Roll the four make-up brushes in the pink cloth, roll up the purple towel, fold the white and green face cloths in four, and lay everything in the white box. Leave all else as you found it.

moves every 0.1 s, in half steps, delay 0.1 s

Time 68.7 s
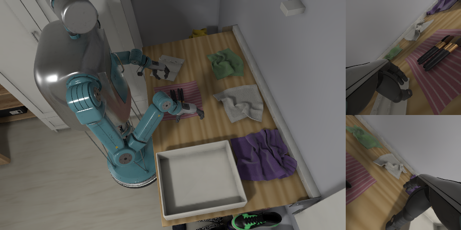C557 R497746402500600501598500518096t515491624i521604625m504605625e425731354 L460772494507600500402507482024t515473624i521433625m504434625e361731505

R466526525t500514503i500490503m500496501 L492504490496502501500
R466524525503500501500t500506500i500497500m500495500 L490504491496502501500t500501500i500499500
R466526525503500501500 L491504493
R466526525t500499498i500502498m500496499 L492504490496500501500m500499500
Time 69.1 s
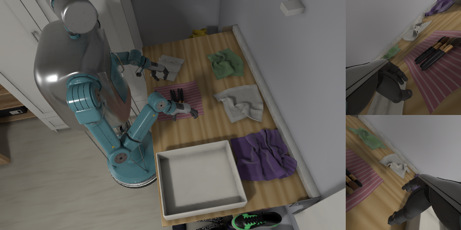C557 R489753408499600503599500517085t515499625i521598626m504600625e418733356 L458773491506600498402506483026t515474624i521432625m504433625e360730504

R466526525502502499500t500501500i500498499m500495500 L492504490
R466526525504502501500t500505500i500496500m500495500 L491504493496502501500
R466526525i500495500m500495500 L491504493
R466526525503500501500t500505500i500495500m500495500 L493504492496500501500t500501501i500499500
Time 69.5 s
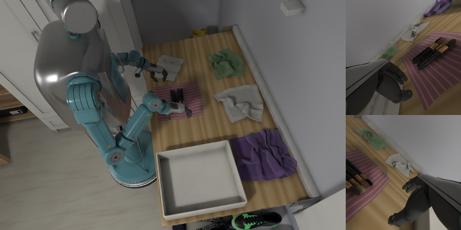C557 R483757413499600505599500516077t515503624i521594625m504595625e410734358 L456773490505600496401505484026t515474624i521432625m504432625e358730504

R466526525503500501500t500504500i500495500m500495500 L492504490496500501500
R466526525t500505500i500495500m500495500 L492504490t500501500m500499500
R466524525502500499500t500505500i500495500m500495500 L490504491498502501500
R465526525504500499500t500504500i500495500m500495500 L491504493496502501500
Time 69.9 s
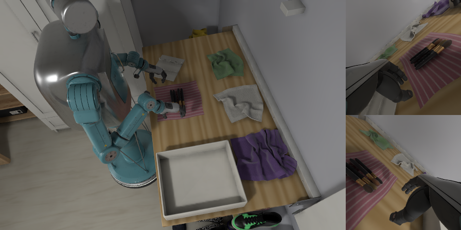C557 R475763419499600507599500516064t515508624i521587625m504588625e403734360 L454774487505600494401503484028t515475624i521431625m504431625e357729503

R466526525504502501500t500504500i500495500m500495500 L493504492
R466526525t500504500i500495500m500495500 L493504492497500503500t500501500i500499500
R466526525503500501500t500504500i500495500m500495500 L492504490
R466526525503500501500t500504500i500495500m500495500 L493504492496502501500m500499500
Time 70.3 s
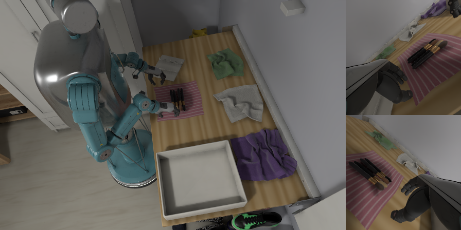C557 R468768423499600509599500515055t515512624i521582625m504582625e397734361 L453775486503600492401502484029t515475624i521431625m504431625e356729503

R466524525504502501500t500504500i500495500m500495500e486496497 L491504493
R466524525t500504500i500495500m500495500e497496486 L491504493496500501500t501501500i500499500
R466526523t500504500i500495500m500495500e493498492 L492504490496500501500
R468526524503500501500t500504500i500495500m500495500 L492504490
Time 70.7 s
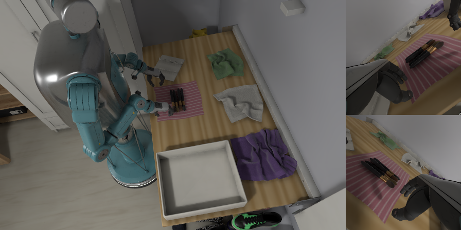C557 R461773428499599510599500514044t515517624i521576625m504576625e394733361 L451776484502599489401501485031t515476624i521430625m504430626e355728503

R473520520t500504500i500495500m500495500 L494504494498502501500
R480514516502500499500t500504500i500496500m500496500 L496502495
R488508508502500499500t500504500m500497500 L497502497
Rt500505499i500496499
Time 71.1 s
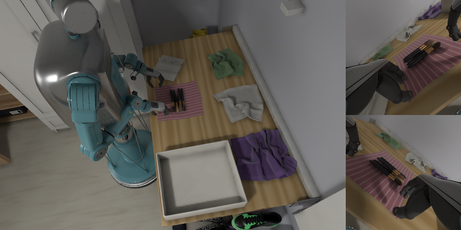C557 R457776432498599512599500514035t515521624i521571625m504571625e391733362 L450776483502599488401500486031t515476624i521430625m504430626e354728503

Rt500511498i500492498m500496499
Rt500501500i500499500m500499500
Ri500503501m500501500
hold
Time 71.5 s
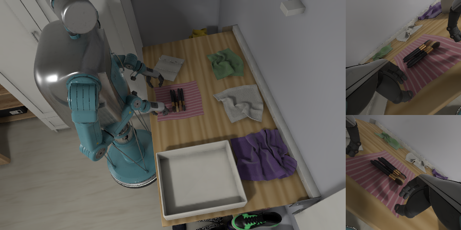C557 R457776432498599512599500514028t515526624i521568625m504569625e391733362 L450776483502599488401500486031t515476624i521430625m504430626e354728503

Rm500501500
R501500497
hold
hold
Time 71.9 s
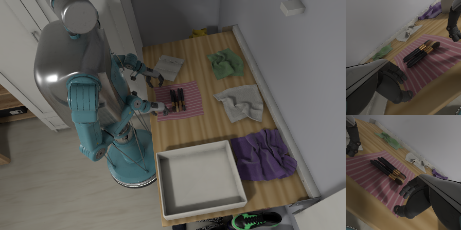C557 R457776431498599512599500514031t515524624i521570625m504570625e391733362 L450776483502599488401500486031t515476624i521430625m504430626e354728503

hold
R501504502 L500502500
R501508502i500499500 L503506501i500501500m500501500
R501512502499500498500m500499500 L503512501
R501514502t500501500 L503516501501500497500
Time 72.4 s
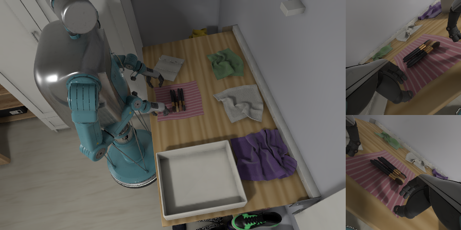C557 R457778432499599512599499514031t515524624i521569625m504570625e391733362 L450778483502599488401500486031t515476624i521430625m504431625e354728503

R501516502499500498500 L503516501t500499500
R501516502499500496500m500499500 L503516501i500501500
R501516502t500503499i500497499e506500498 L503516501501500497500t500497500i500503500m500502500
R501516502499500498500t500501500i500499500m500499500e513502493 L503516501t500499500i500501500m500501500
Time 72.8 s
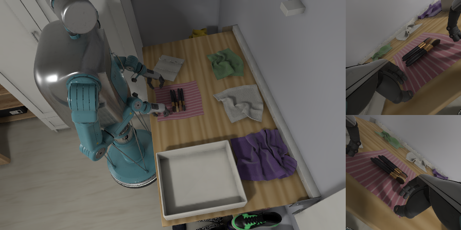C557 R457781432500599511599498514030t515525624i521569625m504569625e391733362 L451781483503599489401502486029t515476624i521431625m504431625e354728502

R503512501499500498500t500503500i500498500e511502494 L503512501t500497500i500502500m500502500
R500510500t500506499i500496499m500499499 L503508501t499500500i500499500m500499500
Rt500499500i500501500m500500501
L500502500t500501500m500499500
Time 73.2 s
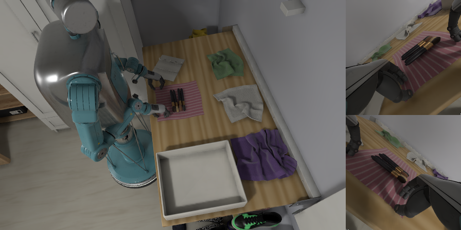C557 R458783432501599511599497514023t516529623i521565625m504568625e392733361 L451783483504599489401503486027t515474624i521432625m504432625e354728502

R500500500m500500501
hold
hold
L500502500
R500502500
